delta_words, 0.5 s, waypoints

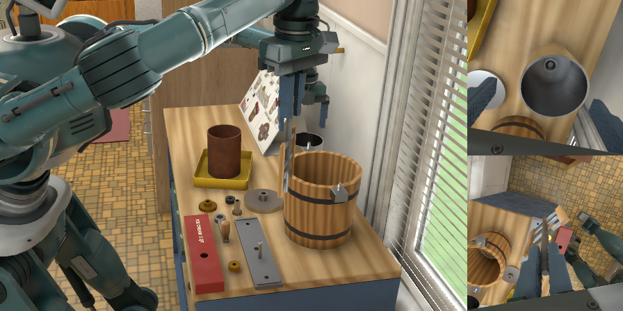R 96 330 799, 0 100 0, -77 0 -64, 9. L 197 606 1352, 0 100 0, 98 0 18, 110. Base. Camera 786, 0 46 89, 100 -1 0

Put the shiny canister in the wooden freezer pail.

R left 1 up 1 close 9 L right 12 near 1 tipaway 0 B500500500
